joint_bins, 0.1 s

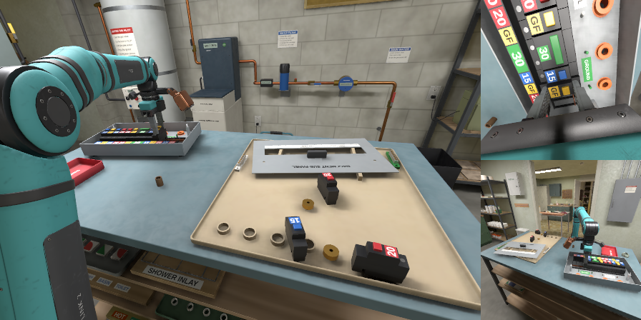R joints -43 17 79 0 85 101, 621 522 964, 0 0 -100, 84 54 0, 44. Base. Camera 191 -280 1268, 66 57 -49, 63 -78 -6

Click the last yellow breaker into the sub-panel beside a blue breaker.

128 128 131 128 125 128 79 128 128 128
